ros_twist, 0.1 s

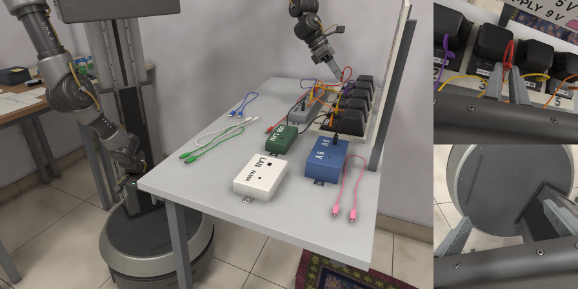R 130 -71 506, -20 6 -98, -76 -64 11, 110. L 408 656 931, 58 27 -76, 53 -84 11, 11. Base. Camera 1084 -253 1239, -76 43 -48, 51 86 -4

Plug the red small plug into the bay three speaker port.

right_twist: {linear: {x: 0.000, y: 0.000, z: 0.000}, angular: {x: 0.00, y: 0.00, z: 0.00}}
right_gripper: {position: 0.110}
left_twist: {linear: {x: 0.025, y: 0.012, z: -0.159}, angular: {x: 0.21, y: 0.12, z: -0.14}}
left_gripper: {position: 0.000}
cmd_vel: {linear: {x: 0.000, y: 0.000}, angular: {z: 0.00}}
